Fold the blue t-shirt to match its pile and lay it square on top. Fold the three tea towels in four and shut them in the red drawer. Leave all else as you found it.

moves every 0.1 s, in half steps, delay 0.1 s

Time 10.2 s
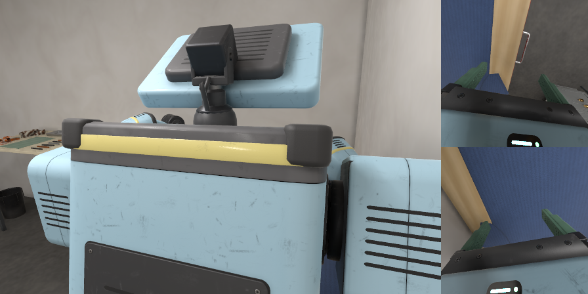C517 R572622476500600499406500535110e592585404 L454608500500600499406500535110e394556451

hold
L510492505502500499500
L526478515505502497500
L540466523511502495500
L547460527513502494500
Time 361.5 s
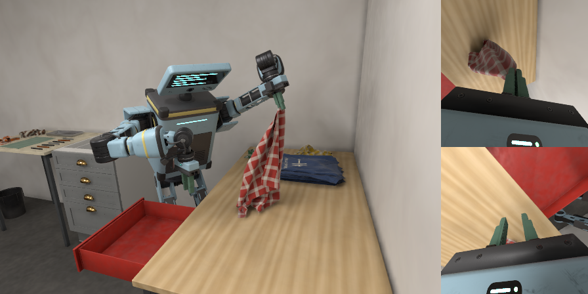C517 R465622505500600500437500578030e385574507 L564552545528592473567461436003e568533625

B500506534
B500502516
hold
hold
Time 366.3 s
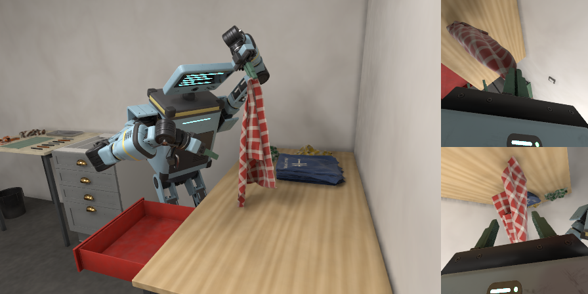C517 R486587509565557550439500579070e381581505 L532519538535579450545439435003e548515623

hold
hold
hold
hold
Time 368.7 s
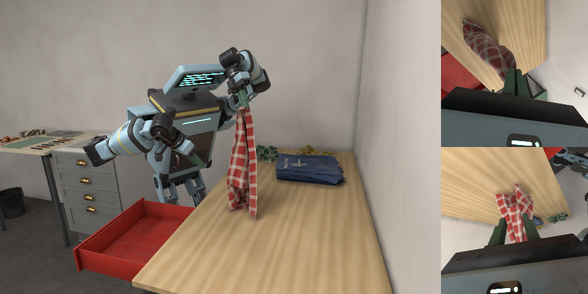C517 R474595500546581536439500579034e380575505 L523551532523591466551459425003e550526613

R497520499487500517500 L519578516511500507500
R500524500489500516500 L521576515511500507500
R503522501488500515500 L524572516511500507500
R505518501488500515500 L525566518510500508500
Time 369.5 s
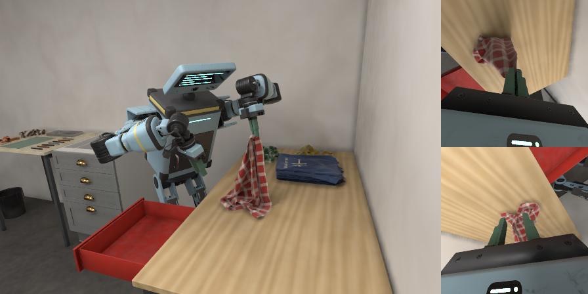C517 R477604501526594520439500579034e390573503 L535582540514597481555477420003e564544617

R518520506489502513500 L539558525509500506500e528528527
R519518507491500512500 L540558527509500506500e527528528
R519518507492500510500 L540556527509500506500e527534528
R520520506492500510500 L538554528508500505500e524532528
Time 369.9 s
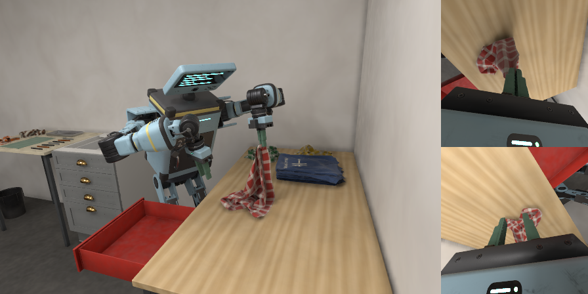C517 R481608503517598513439500579034e397572503 L544595546509599487556484419003e571551624

R520520506493500511500 L539556530508500505500
R520516506492500510500 L541552529508498505500
R521520508494500509500 L542556531508498505500
R521518508494500509500 L544550529507498503500
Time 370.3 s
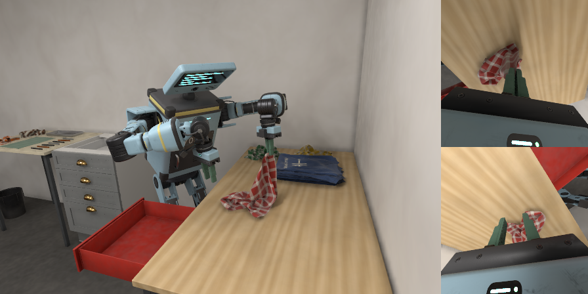C517 R485612504510599508439500579034e403572503 L551606552505600492557490418003e574556628

R524518509494500509500 L545550531507498503500
R527518509494500506500 L543550532506498506500
R527518509494500506500 L546550533505496504500
R527516509495500508500 L547548535505496504500e513518532
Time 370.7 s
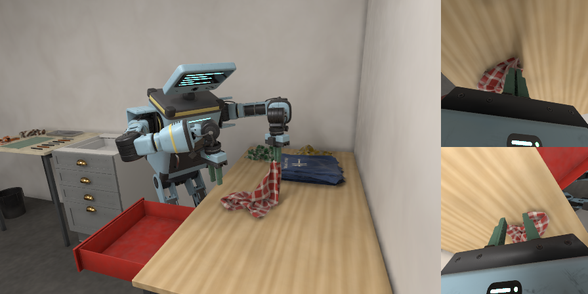C517 R491616506504600503439500579034e413573504 L563618560502600497559496419003e579564637

R528516511495500508500e539494507 L547546535505496504500e511516533
R527516509496500505500 L546540533504496502500e509516530
R518506506497500502500 L529524520503498501500
R505504501 L509510506
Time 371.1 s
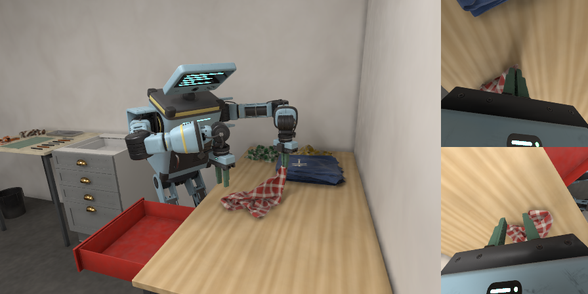C517 R497619508500600500439499579034e420572505 L572627566500600500561500421003e581567643

hold
hold
hold
hold
hold
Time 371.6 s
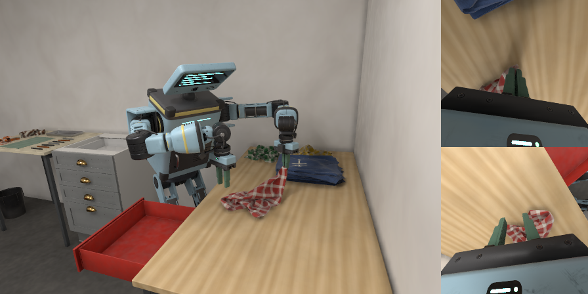C517 R497619508500600500439500579034e420572505 L572627566500600500561500421003e581567643

L503500501
hold
hold
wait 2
R517512513500514500500
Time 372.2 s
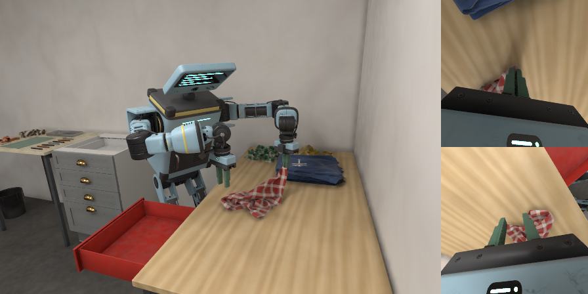C517 R496619508500600500439500579034e420572505 L572627566500600500561500421003e581567643

R535522526500530500500
R541528529500534500500 L500500500
R543526528499534498500
R541526529500534500500
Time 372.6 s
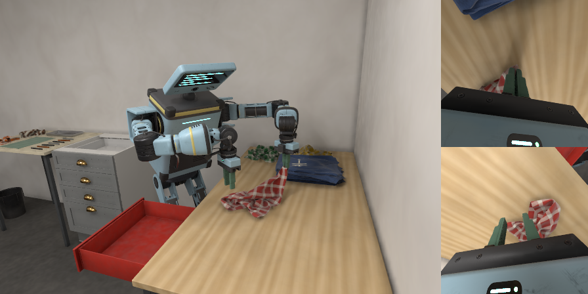C517 R505625514500600500460500592034e428575508 L572627566500600500561500421003e581567643

R539526530500534500500
R541528529499534498500
R541528529499534498500
R540526527500534500500
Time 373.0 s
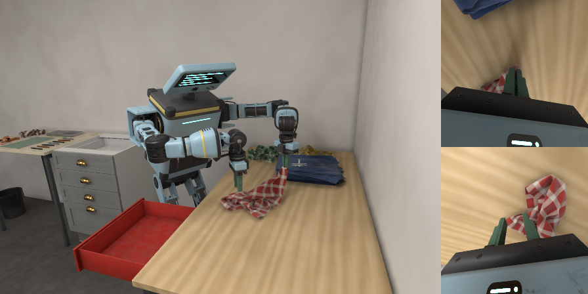C517 R514631520500600500486500599034e437579512 L572627566500600500561500421003e581567643

R540524527502534499500
R539526530502534499500
R539526530499532498500e539508525
R541526529499532498500e540506527
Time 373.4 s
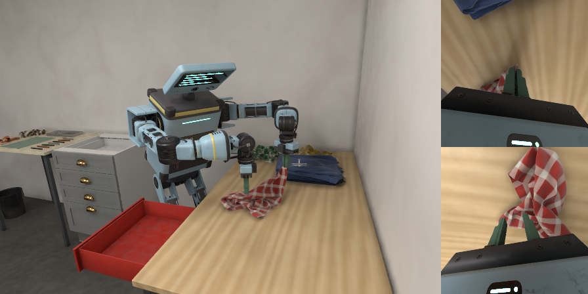C517 R523637527500600500512500599034e446582518 L572627566500600500561500421003e581567643

R541526529500534500500
R541526529500534500500
R537524526499532498500
R522514517499520498500
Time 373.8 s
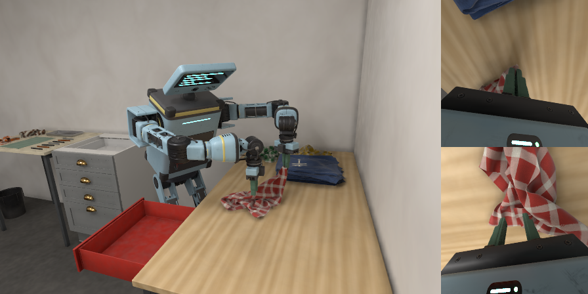C517 R532642533500600500537500593034e455584525 L572627566500600500561500421003e581567643

R506504506
hold
hold
R500512496500498500494
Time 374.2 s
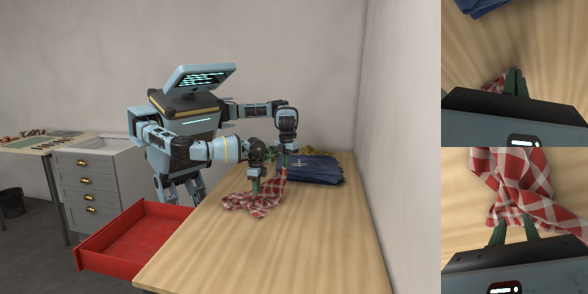C517 R532643534500600500539500592034e456585526 L572627566500600500561500421003e581567643

R500524493
R499530491
R499530491
R499520494
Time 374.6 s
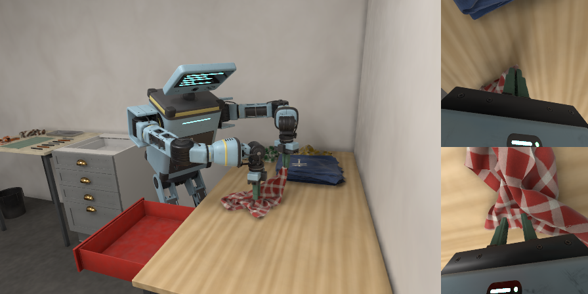C517 R532649532500600500539500592028e455588526 L572627566500600500561500421003e581567643

hold
hold
R504504507
R508510514
R510512517
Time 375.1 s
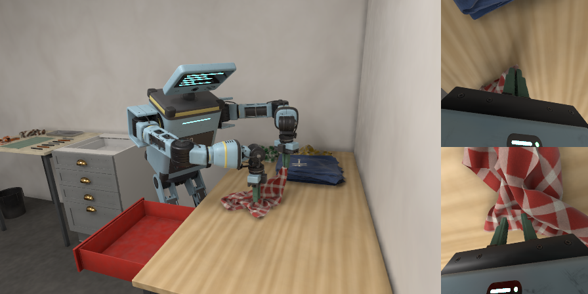C517 R533650533500600500539500592028e456589528 L572627566500600500561500421003e581567643

R511512514
R507516507
R501520502
R500522500
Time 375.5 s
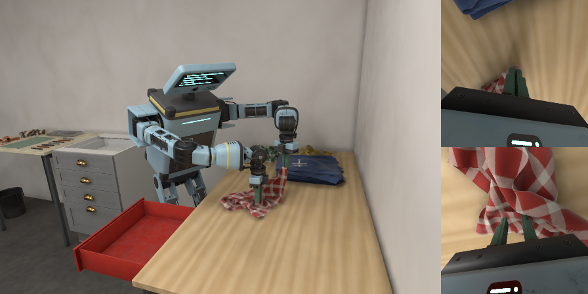C517 R535654535500600500539500592028e458591530 L572627566500600500561500421003e581567643

R500520500
R500512500
hold
hold
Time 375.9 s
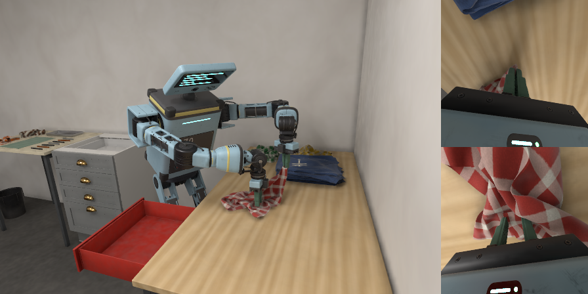C517 R534657535500600500539500592028e458592530 L572627566500600500561500421003e581567643

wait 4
R500502500
R500504500
R500506500
R500506500
R500506500
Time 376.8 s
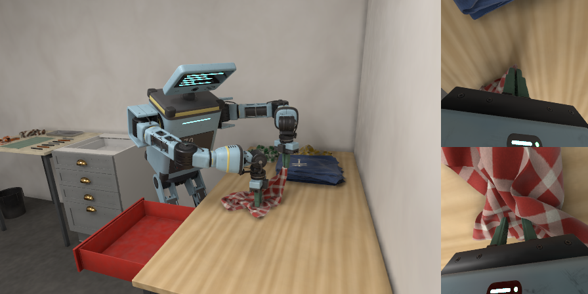C517 R534658535500600500539500592028e458593531 L572627566500600500561500421003e581567643

hold
R500502500
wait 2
R500502500
R500504500
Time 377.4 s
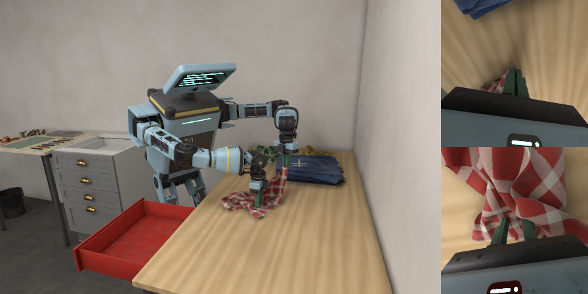C517 R534659535500600500539500592028e458593531 L572627566500600500561500421003e581567643

R500504500
R500506500
hold
hold
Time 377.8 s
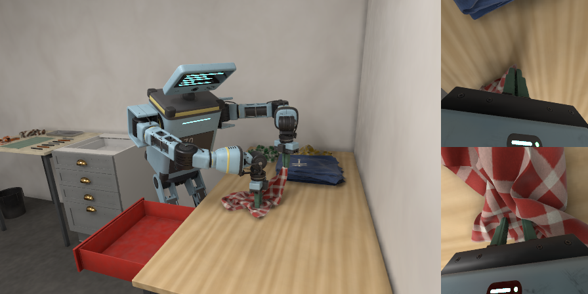C517 R534659535500600500539500592028e458593531 L572627566500600500561500421003e581567643

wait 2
R499504498500500500491
R499504494
R498504492500500500491
R495504489
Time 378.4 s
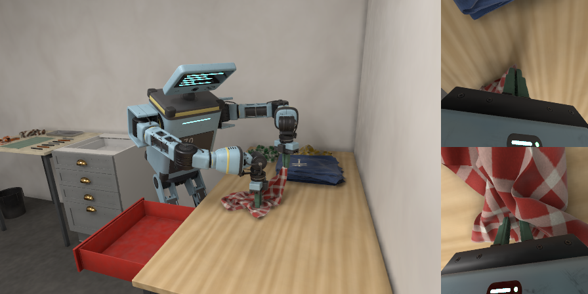C517 R534660534500600500539499592011e458593531 L572627566500600500561500421003e581567643

R495504489498502501496
R496504490
R498504492500500500497
hold
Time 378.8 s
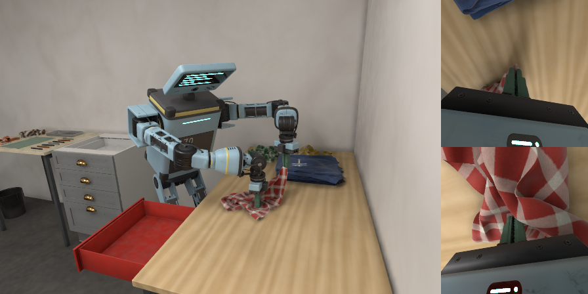C517 R534660533500600500539500592000e457593530 L572627566500600500561500421003e581567643

R498506497
R498506497
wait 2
R499498498
R498494497
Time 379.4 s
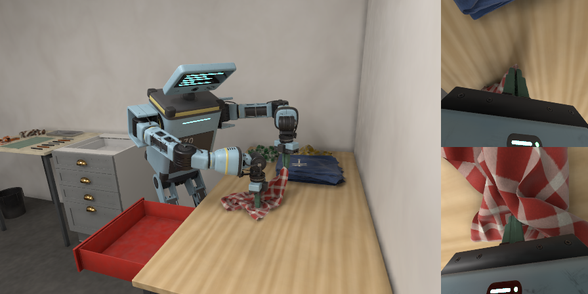C517 R533659533500600501539499592000e457593530 L572627566500600500561500421003e581567643

R498494497
R499494498
hold
hold
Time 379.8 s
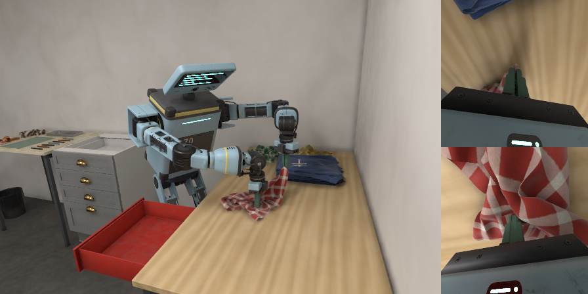C517 R533658532500600500539500592000e457593529 L572627566500600500561500421003e581567643

hold
R500500500498500501534
hold
R500500500500500500500
hold
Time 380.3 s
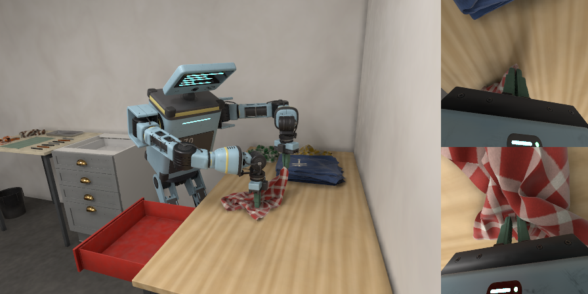C517 R533658532500600500539501592026e457593530 L572627566500600500561500421003e581567643

hold
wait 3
R500502500
R500508500
R500508500
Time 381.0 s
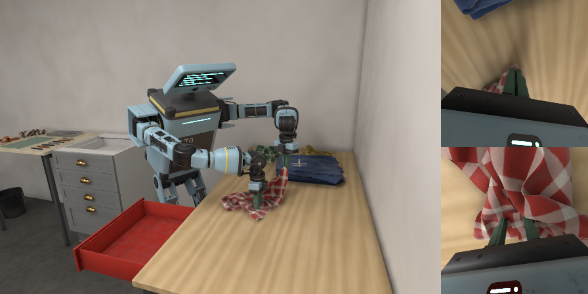C517 R533659532500600500539500592034e457593530 L572627566500600500561500421003e581567643

R500504500
hold
hold
R500502500
R500506500
R500508500
R500508500
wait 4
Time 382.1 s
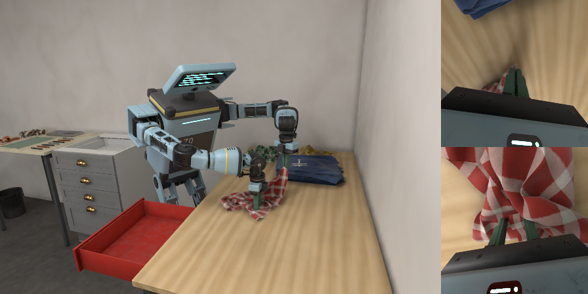C517 R533660532500600500539500592034e457594530 L572627566500600500561500421003e581567643

R499508498500500500494
R497508495
hold
R499506494
hold
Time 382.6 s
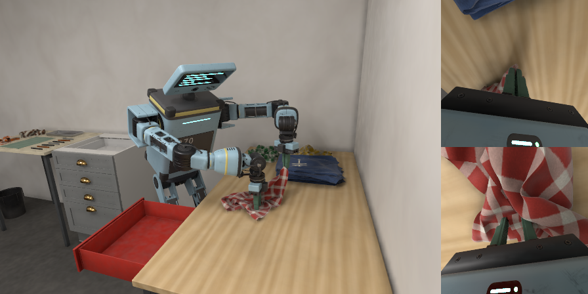C517 R533660532501600501539499592028e457594530 L572627567500600500561500421003e581567643

hold
R498506497
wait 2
R497506495498500501491
R496506490
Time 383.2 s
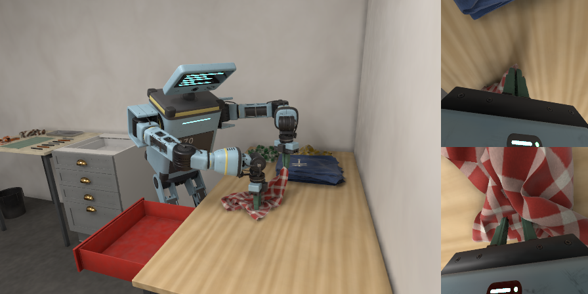C517 R533660532501600501539499592023e456594529 L572627566500600500561500421003e581567643

R495508489
R496506490498500501497
R497506495
hold
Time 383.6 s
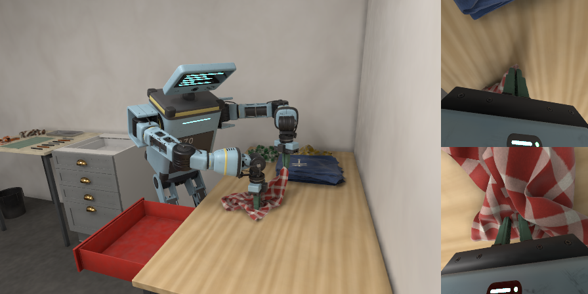C517 R533660531500600501539499592017e456594529 L572627566500600500561500421003e581567643

hold
hold
R498506497498500501492
R496506493
R496506490498500501496
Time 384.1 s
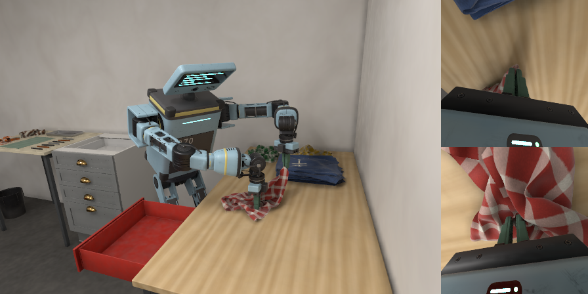C517 R532660530500600501539499592009e456594529 L572627566500600500561500421003e581567643

R495506489
R495506491498500501497
hold
hold
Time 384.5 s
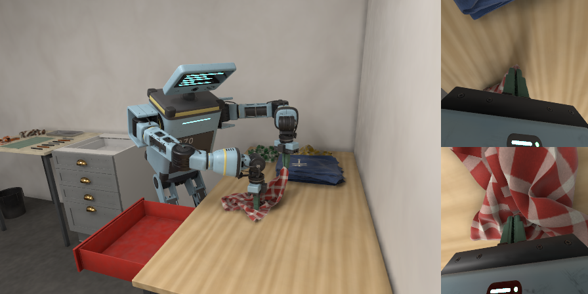C517 R532660529500600500539500592003e456594529 L572627566500600500561500421003e581567643

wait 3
R498486497500494500500 L500496500
R499466498500488500500 L500492500
R500452500498484501500 L500488500
R500450500498484501500 L500486500
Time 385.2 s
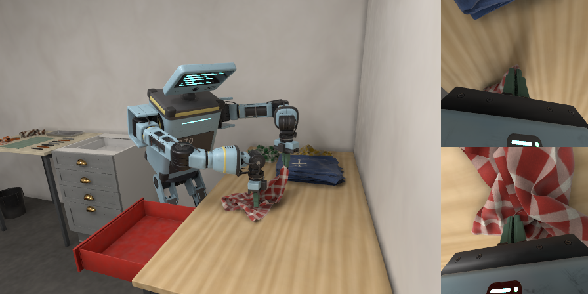C517 R532653529500600500532500595003e455591527 L572625566500600500561500421003e581567643

R500448500500482500500 L500484500
R499448503500482500500 L500482500
R497446499500480500500 L499480498
R493444497498476501500 L499478498
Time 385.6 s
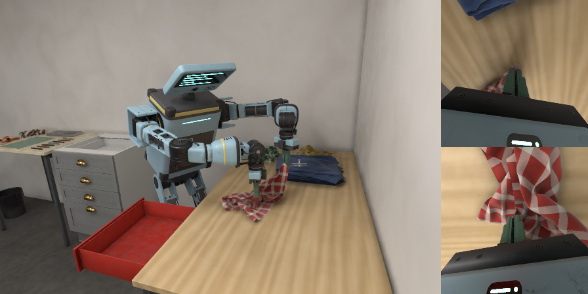C517 R531642529500600499518501598003e454585525 L572621566500600500561500421003e581565643

R489442493498474501500e492462486 L496474498
R482440490497470502500 L496470498497500499500
R476438484496468500500 L495466496496500498500
R471438483496466500500 L492466495495500496500
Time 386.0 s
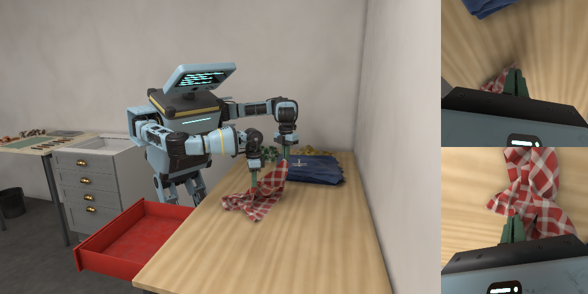C517 R528628526500600497496503600003e451577521 L571615566501600498561498421003e581563643

R467436480494464501500 L491460494495500496500
R464436480493464500500 L491458494495500496500
R462436481493464500500 L490458492495500496500
R460434480493464500500 L489456493495500496500
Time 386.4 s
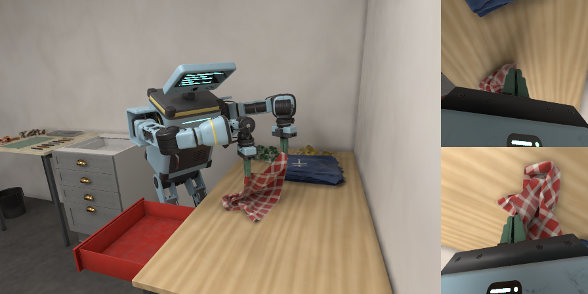C517 R521615522502600492472508596003e445572516 L569607564504600495561493421003e580560643

R460434480493468497500e457462475 L488454496492500495500e494474501
R462434484493470497500e457462479 L490452495492500495500e493472504
R461434486493474497500e459466483 L491450496494500494500
R465434489493478497500e461466486 L489450497494500494500
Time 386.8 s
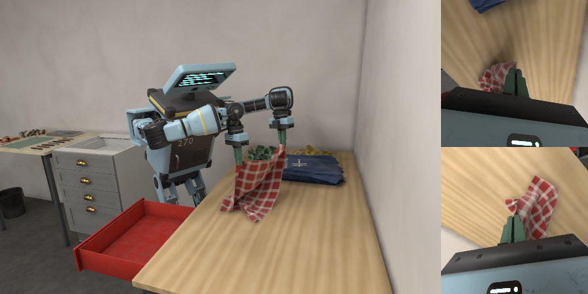C517 R512600519507599488450514585003e436564511 L567596563508599490560487421003e579555644

R468438494493484497500e462456491 L487454498495500496500
R471434499492488495500e465448496 L490448499492500495500
R473438502495494496500e471456499 L492450502492500495500
R478440506495498496500e476454503 L492450502495500496500
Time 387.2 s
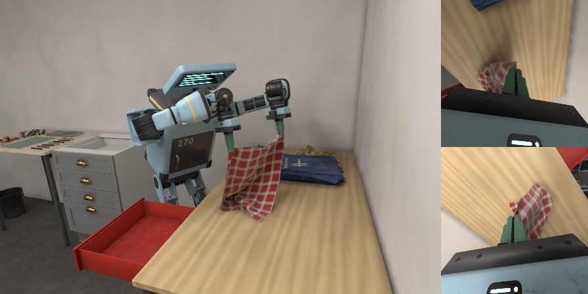C517 R505584518512598484441521578003e426552509 L564584563512598484559480422003e578549644

R481440507495500496500e478448506 L490450504495500496500
R479436508495500496500e477450509 L490448506495500496500e496484505
R479438508495500496500e475446513 L489446509495500496500e494478506
R479444508493500497500e477452512 L489450509495498496500e491474508
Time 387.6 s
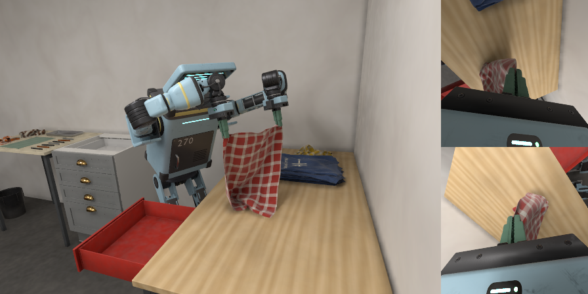C517 R500571519515597480441525577003e421541511 L562573564515597481559476423003e577544645

R479434508492500495500e480458513 L489440509492498495500e489466509
R479440508495500496500e478460514 L487444510495500496500
R481440507495500496500e475450520 L487442510495500496500
R481440507493500497500e478460518 L487440513494500494500
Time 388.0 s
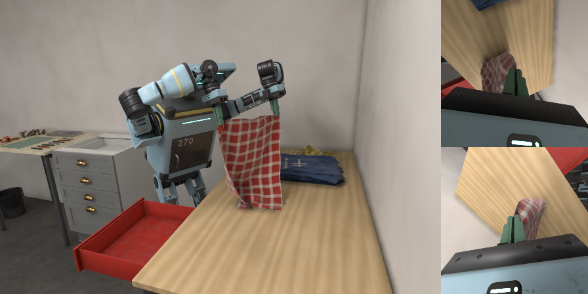C517 R496559521518595476442530576003e417534514 L560561566518596477558471424003e575539646

R481442507493500497500e483470515 L485440514492500495500
R482440509494500494500 L486438516493500497500
R482440509494500494500 L486436516495500496500
R481442507493500497500 L486436516494500494500
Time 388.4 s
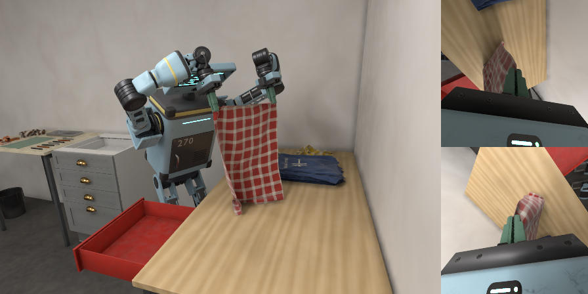C517 R491544523522593471444536574003e412524518 L557545570521593472557465426003e572531648

R482440509492500495500 L487434517494500494500
R483440510494500494500 L486434520494500494500
R482442509494500494500 L485432521494500494500
R482446509493500497500e489474521 L485436518495500496500e479468508
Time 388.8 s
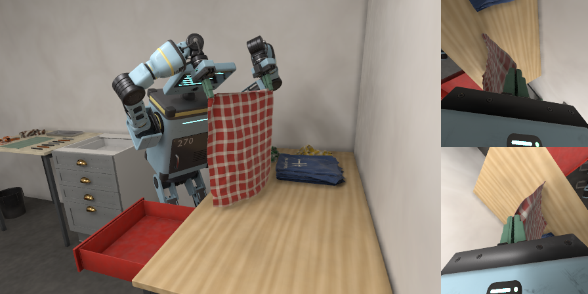C517 R488532524525591467445541573003e411521521 L554532573525591468556459427003e569527648

R489468505e491480515 L493462511496500498500
R496490500
R501500497 L504502500
hold
